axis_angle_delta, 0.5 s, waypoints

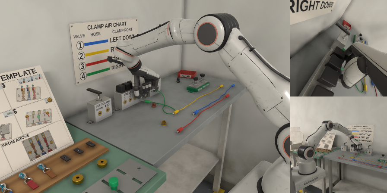R 773 -96 29, -1 -1 -100, 16 -99 1, 0, tips 25 56 154, 27 74 156, 9 62 96, -14 59 86, -30 57 78. Base. Camera -45 627 479, 69 -62 -38, -67 -74 0

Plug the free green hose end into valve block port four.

position: -4.9 -4.1 1.1; rotation: 0.00 0.00 1.00 22.3; gripper: 1.2; thumb: 0.0 -1.3 0.1; index: -0.3 1.6 0.0; middle: -0.1 0.0 0.9; ring: 0.0 -0.1 0.8; little: 0.1 -0.1 0.6
base: 0.0 0.0 0.0
